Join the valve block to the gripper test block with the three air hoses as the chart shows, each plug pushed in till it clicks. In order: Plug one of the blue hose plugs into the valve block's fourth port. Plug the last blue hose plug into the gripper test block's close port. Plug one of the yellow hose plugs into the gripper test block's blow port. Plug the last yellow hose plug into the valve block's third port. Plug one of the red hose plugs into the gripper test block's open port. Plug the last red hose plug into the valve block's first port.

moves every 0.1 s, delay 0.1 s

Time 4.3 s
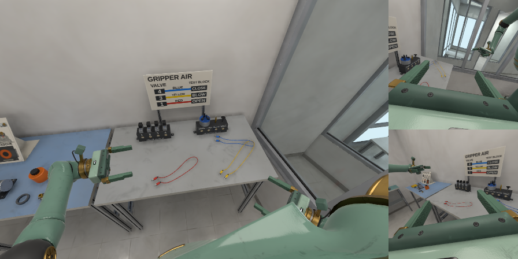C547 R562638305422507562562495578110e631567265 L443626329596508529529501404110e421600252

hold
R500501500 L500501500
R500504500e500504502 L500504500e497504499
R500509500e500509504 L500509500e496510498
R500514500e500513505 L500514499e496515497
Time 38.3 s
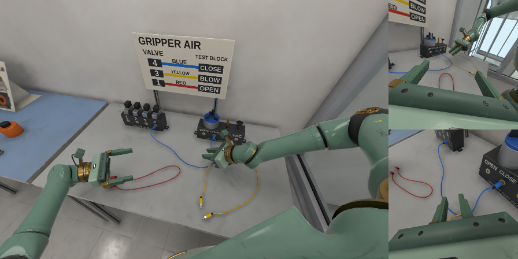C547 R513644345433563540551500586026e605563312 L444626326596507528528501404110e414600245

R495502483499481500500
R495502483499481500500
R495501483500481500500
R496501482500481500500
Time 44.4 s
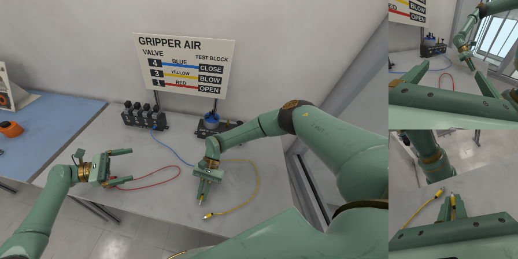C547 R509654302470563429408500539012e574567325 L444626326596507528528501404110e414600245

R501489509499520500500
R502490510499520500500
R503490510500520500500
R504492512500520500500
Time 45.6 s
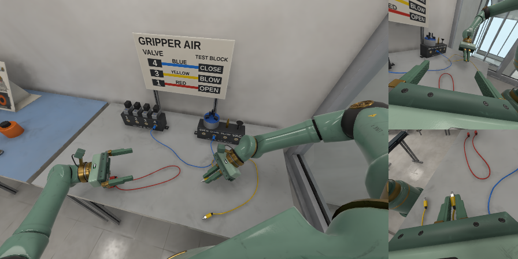C547 R513646319426564477472502596012e604561313 L444626326596507528528501404110e414600245

R507499515500520500500
R507499515500520500500
R507500515501519500500
R508500515501519500500
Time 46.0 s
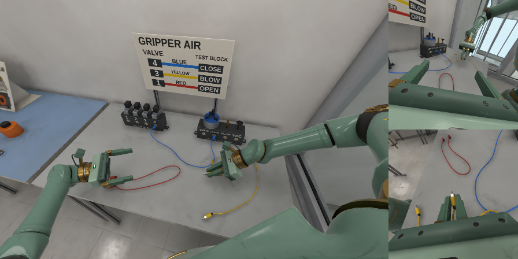C547 R516646326423564500502502600012e609561310 L444626326596507528528501404110e414600245

R508500515500520499500
R508500515500520499500
R508501516500519500500
R508501515500519500500
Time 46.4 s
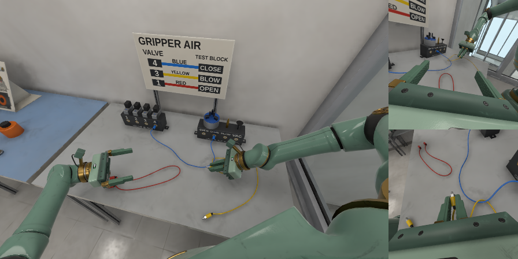C547 R520647333427565522531503595012e611561308 L444626326596507528528501404110e414600245

R509500515500520500500
R509500515501520499500
R508501515501520499500
R508501515500519500500
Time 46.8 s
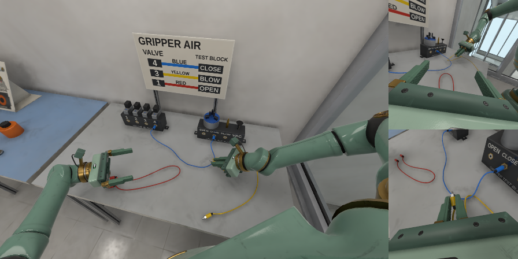C547 R523647340437565543558502582012e611562307 L444626326596507528528501404110e414600245

R508501515500519500500
R509501514500520499500
R509501514500520499500
R508501514501520500500
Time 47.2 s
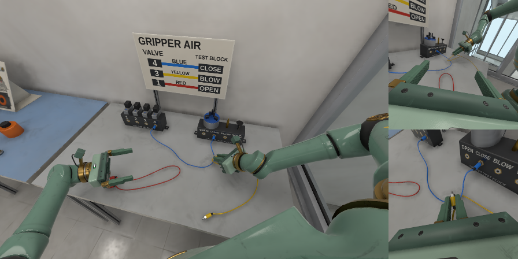C547 R527648347453566558579502562012e609566307 L444626326596508528528501404110e414600245

R508502515501520500500
R508502514500520499500
R509501514500519499500
R509501513500519499500
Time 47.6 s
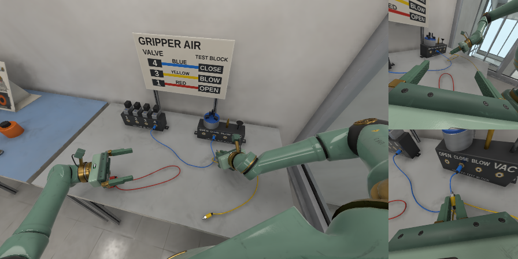C547 R530649353472566570593501536012e605570308 L444626326596508528528501404110e414600245

R508502513500520499500
R508503513500520500500
R508502513501520500500
R508502512500520499500
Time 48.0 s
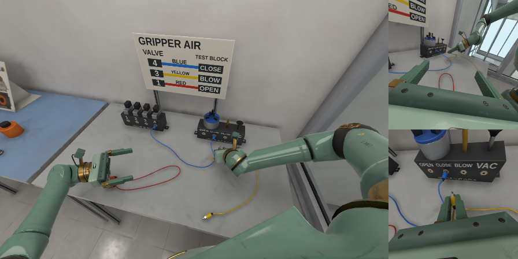C547 R534650358491566574599501511012e601574309 L444626326596508528528501404110e414600245

R508502512500519499500
R507503514500517500500
R507504516500514500500
R506504518500509500500
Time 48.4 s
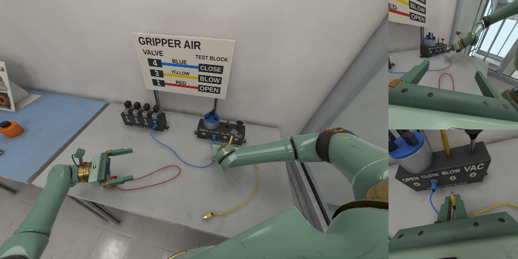C547 R537652365514567573598500482012e592580311 L444626326596508528528501404110e414600245

R505503517
R503502510
R501500503
hold
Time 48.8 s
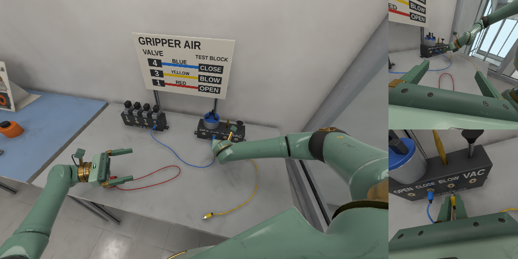C547 R539653370516567573598500479012e591580312 L444626326596508528528501404110e414600245

hold
hold
R501500503501500499500
R501499506
R501499507
